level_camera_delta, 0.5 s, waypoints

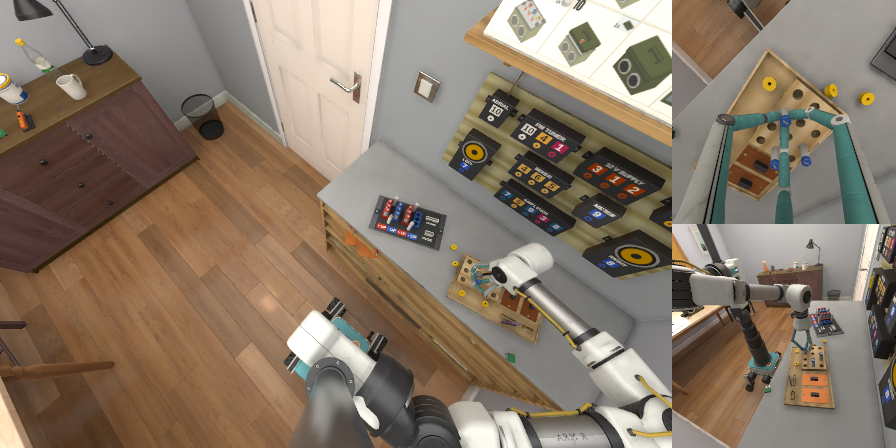R 514 982 198, 0 100 0, 39 0 92, 12, tips 0 -10 198, 12 7 199, -11 7 199. Base. Camera 1045, 0 91 40, 100 1 0

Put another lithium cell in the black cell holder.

R500465500500500500489t500512496i484491493m517490493 B500500500
